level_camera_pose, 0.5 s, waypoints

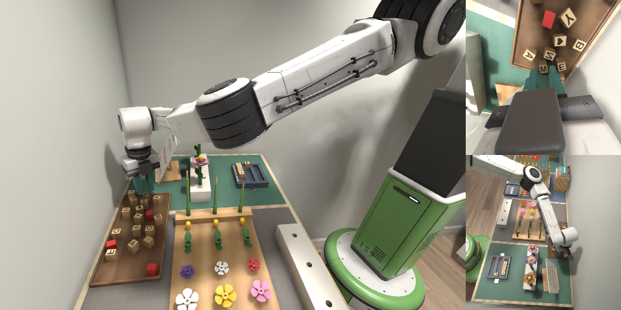R -244 450 540, 0 100 0, -76 0 -65, 25. Base. Camera 508, 4 49 87, 100 -8 0
R439613385500600500424500435025 B500500500

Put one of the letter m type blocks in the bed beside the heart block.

R439618385500600500423500436025
